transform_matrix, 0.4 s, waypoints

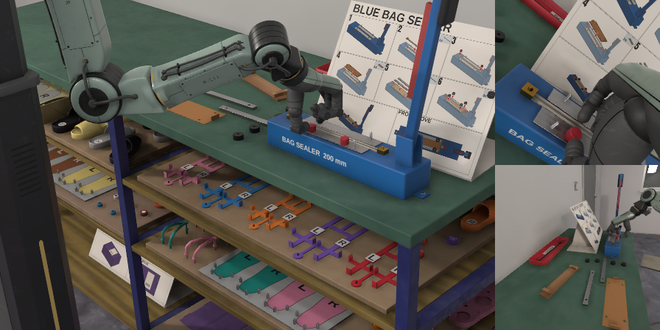R 465 -253 69, 5 0 -100, 100 -1 5, 13, tips 22 34 129, 23 79 130, 8 53 90, -13 48 80. Base. Camera -673 -1318 795, 59 66 -46, 73 -68 -5
matrix: 0.007 0.999 0.054 0.465 1.000 -0.007 0.000 -0.253 0.000 0.054 -0.999 0.069; gripper: 0.013; thumb: 0.022 0.034 0.129; index: 0.023 0.079 0.130; middle: 0.008 0.053 0.090; ring: -0.013 0.048 0.080
base: 0.000 0.000 0.000

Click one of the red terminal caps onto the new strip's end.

matrix: 0.007 0.999 0.054 0.465 1.000 -0.007 -0.001 -0.252 -0.001 0.054 -0.999 0.064; gripper: 0.005; thumb: 0.022 0.039 0.129; index: 0.024 0.072 0.131
